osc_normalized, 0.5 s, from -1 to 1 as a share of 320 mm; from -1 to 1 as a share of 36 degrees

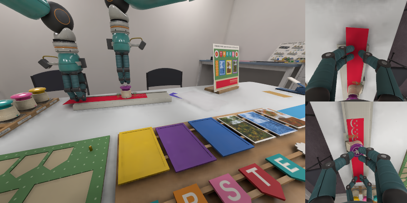R 593 -17 850, -1 1 -100, -100 5 1, 9, tips 0 -13 146, 12 13 147, -12 12 147. L 598 149 793, 0 0 -100, 100 -3 0, 9, tips 0 14 145, 12 -12 146, -12 -12 146. Base. Head -14 24. Camera 183 -23 931, 89 -23 -41, -25 -97 0

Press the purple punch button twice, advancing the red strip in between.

[0.000, 0.000, 0.000, 0.000, 0.000, 0.000, 0.87, 0.000, 0.000, 0.000, 0.000, 0.000, 0.000, 0.000, 0.000, 0.000, -0.002, -0.052, -0.004, 0.000, 0.000, 0.000, 0.87, 0.000, -0.004, 0.000, 0.000, 0.000, 0.000, 0.000, 0.000, 0.000, 0.000, 0.000, 0.000, 0.000, 0.000]
